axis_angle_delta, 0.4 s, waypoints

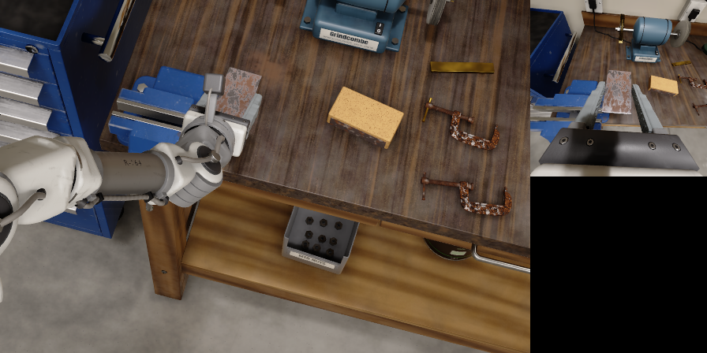R 685 -113 179, 82 -3 -57, -4 -100 0, 49. Camera 56 -249 1262, 43 5 -90, 24 -97 6

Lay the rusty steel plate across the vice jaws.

position: -3.2 8.6 -0.6; rotation: 0.00 0.00 1.00 1.9; gripper: 4.0
